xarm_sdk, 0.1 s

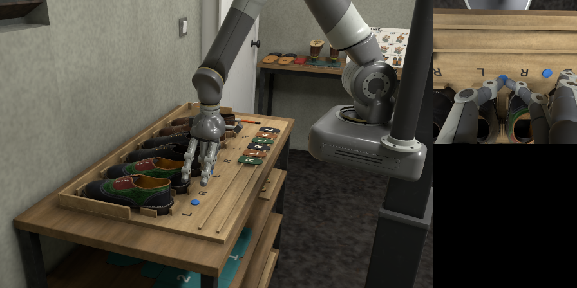R 463 157 82, 0 1 -100, -16 99 1, 3, tips 0 -15 176, 30 114 166, 0 11 178, -30 111 167. Base. Camera -135 1151 641, 46 -80 -39, -86 -50 2
arm.set_servo_cartesian([462.9, 157.1, 82.0, 179.7, 0.1, -170.8])
arm.set_gripper_position(15)
arm.move_thumb(0.0, -15.0, 176.0)
arm.move_index(30.3, 113.8, 166.1)
arm.move_middle(0.0, 11.0, 178.3)
arm.move_ring(-30.3, 110.7, 167.1)
base.move(0.0, 0.0, 0.0)

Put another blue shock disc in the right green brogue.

arm.set_servo_cartesian([470.5, 163.4, 127.1, 179.8, -0.1, -178.4])
arm.set_gripper_position(0)
arm.move_thumb(0.0, -11.5, 174.3)
arm.move_index(30.3, 116.9, 163.6)
arm.move_middle(0.0, 6.9, 176.6)
arm.move_ring(-30.3, 110.3, 167.3)
base.move(-0.1, 0.0, 0.0)
